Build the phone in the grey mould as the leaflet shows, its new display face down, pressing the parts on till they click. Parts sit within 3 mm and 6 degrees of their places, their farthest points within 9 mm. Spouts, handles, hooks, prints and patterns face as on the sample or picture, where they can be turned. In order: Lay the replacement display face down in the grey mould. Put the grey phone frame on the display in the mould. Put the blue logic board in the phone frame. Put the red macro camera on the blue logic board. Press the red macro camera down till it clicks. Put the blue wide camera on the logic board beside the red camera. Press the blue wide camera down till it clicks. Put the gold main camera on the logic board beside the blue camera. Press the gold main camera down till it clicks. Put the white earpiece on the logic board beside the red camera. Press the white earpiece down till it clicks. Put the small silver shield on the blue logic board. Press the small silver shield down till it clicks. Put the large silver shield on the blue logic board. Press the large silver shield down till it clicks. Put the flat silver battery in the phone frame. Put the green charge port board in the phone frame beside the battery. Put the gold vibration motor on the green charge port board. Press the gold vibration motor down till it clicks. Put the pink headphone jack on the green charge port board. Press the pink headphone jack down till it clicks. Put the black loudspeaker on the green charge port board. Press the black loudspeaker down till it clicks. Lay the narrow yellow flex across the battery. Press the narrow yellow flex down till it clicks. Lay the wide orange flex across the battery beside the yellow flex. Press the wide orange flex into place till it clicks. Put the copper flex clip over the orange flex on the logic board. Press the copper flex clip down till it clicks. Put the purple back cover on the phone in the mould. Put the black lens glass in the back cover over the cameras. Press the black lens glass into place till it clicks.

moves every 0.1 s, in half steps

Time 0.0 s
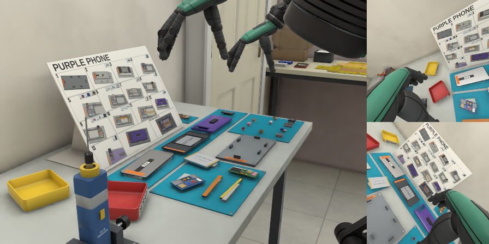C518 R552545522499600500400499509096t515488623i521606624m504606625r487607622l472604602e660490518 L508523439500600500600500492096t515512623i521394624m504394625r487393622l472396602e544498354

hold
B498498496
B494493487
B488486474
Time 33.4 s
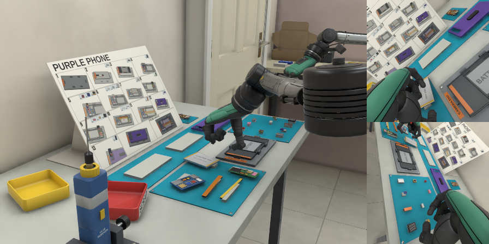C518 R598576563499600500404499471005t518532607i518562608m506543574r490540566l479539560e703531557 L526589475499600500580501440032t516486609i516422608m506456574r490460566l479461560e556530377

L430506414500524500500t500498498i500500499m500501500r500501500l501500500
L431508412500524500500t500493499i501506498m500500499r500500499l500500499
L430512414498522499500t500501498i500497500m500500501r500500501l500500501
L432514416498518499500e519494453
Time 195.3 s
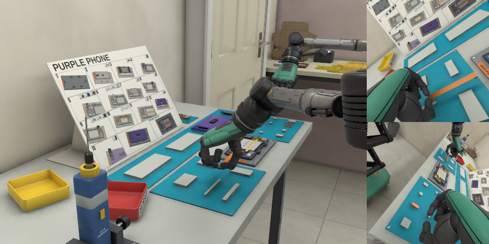C518 R592583566500600501452501412005t518532606i518562608m506543574r490540566l479539560e678533560 L524593453499600501593501464000t517465606i519445608m507456568r490459561l479460556e561528360

L548498595501504498500e470506583
L548500595e474506584
L546500594502504501500e480506586
L544502589502504501500
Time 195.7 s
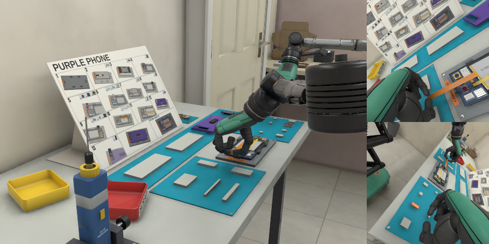C518 R592583565500600501452501412005t518532606i518562608m506543574r490540566l479539560e678534560 L532592470500600501593500462000t517465606i519445608m507456568r490459561l479460556e556529377

L538506579
L534508567500502500500
L527510554
L522510543502502501500
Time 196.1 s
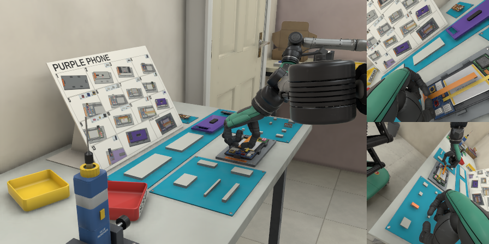C518 R592583566500600501452501412005t518532606i518561608m506543574r490540566l479539560e678534560 L540594487499600501592501460000t517465606i519445608m507456568r490459561l479460556e555531391

L514512528e501502530
L507510517
L502506507
hold
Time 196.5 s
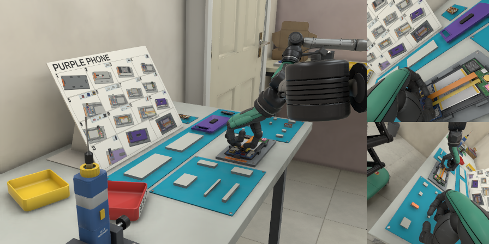C518 R592583566500600501452501412005t518532606i518562608m506543574r490540566l479539560e678534560 L542596491499600502592501460000t517465606i519445608m507456568r490459561l479460556e555532396

hold
hold
L502502501
L502502501500498500500
L500504500500496500500
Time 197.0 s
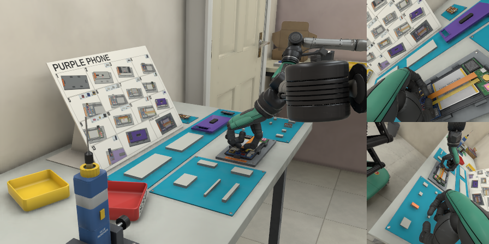C518 R592583565500600501452501412005t518532606i518561608m506543574r490540566l479539560e678534560 L542597491499600502592501460000t517465606i519445608m507456568r490459561l479460556e555532396

L500504500
L500504500
L500504500
hold
